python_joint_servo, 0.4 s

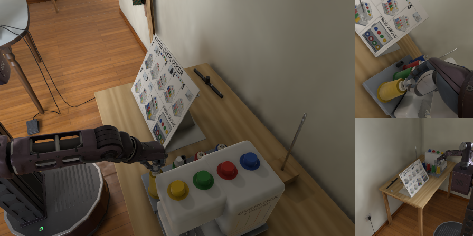R joints 48 86 -61 85 94 -37 -18, 472 -487 170, 6 -9 -99, 98 21 4, 9, tips 13 27 104, 21 47 105, 5 50 105, -9 36 47, -18 35 43. Torso joints 638. Base. Camera 389 -883 769, 26 65 -72, 92 -39 -2
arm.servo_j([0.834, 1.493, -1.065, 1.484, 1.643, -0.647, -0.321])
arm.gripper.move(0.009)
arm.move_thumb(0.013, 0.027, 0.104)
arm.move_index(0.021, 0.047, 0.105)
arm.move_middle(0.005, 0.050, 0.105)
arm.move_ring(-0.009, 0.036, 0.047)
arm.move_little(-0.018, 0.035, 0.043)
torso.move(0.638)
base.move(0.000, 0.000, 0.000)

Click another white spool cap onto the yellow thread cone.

arm.servo_j([0.794, 1.470, -1.086, 1.457, 1.646, -0.583, -0.341])
arm.gripper.move(0.000)
arm.move_thumb(0.015, 0.047, 0.097)
arm.move_index(0.018, 0.038, 0.101)
arm.move_middle(0.005, 0.039, 0.100)
